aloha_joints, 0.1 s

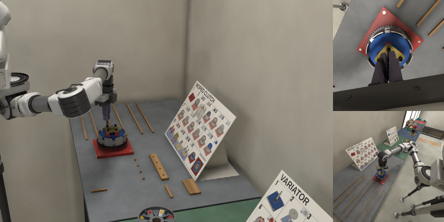R joints 58 104 -79 127 -72 90 -69, 608 48 146, 0 0 -100, 65 76 0, 4. Torso joints 645. Base. Camera 347 -1602 903, 28 87 -40, 95 -30 3
[1.021, 1.822, -1.385, 2.216, -1.263, 1.564, -1.213, 0.04, 0.645, 0.000, 0.000, 0.000]

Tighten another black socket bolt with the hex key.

[1.029, 1.883, -1.415, 2.212, -1.232, 1.507, -0.754, 0.00, 0.645, 0.000, 0.000, 0.000]
